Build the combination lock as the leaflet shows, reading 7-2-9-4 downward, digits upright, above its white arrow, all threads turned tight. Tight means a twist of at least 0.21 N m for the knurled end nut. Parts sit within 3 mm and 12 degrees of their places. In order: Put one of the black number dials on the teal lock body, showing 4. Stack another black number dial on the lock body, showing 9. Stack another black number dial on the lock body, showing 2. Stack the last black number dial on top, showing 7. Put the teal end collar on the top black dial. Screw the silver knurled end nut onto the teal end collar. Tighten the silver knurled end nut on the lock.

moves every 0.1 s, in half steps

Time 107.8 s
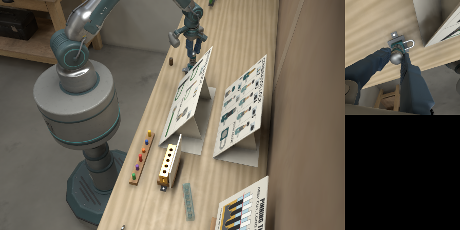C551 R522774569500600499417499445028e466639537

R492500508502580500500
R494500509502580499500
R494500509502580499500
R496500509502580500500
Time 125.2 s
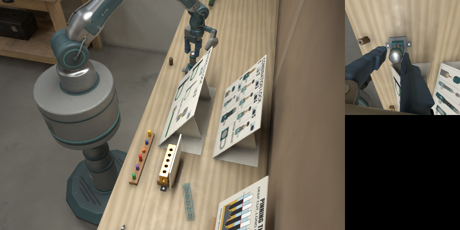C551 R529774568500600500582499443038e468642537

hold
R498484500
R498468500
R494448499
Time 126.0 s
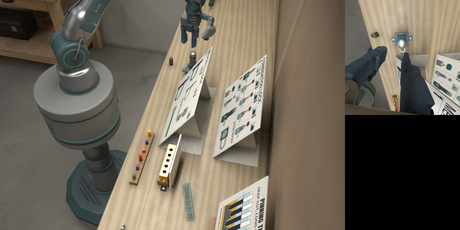C551 R523754565501600500582499443038e459630531

R459440480
R471460485
R482474490
R491486496
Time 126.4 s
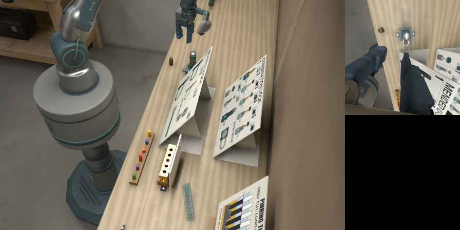C551 R518746562501600500582499443038e451623527

hold
hold
hold
hold
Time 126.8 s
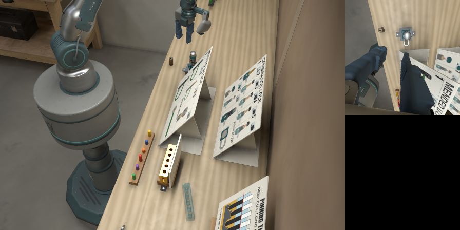C551 R518746562500600499582499443038e451623527

hold
hold
hold
hold
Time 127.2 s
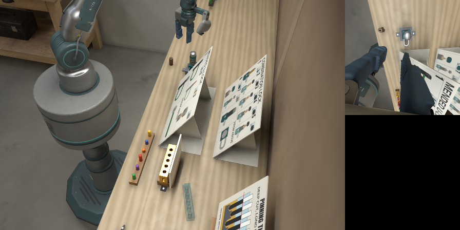C551 R518746562500600499582499443038e451623527

done
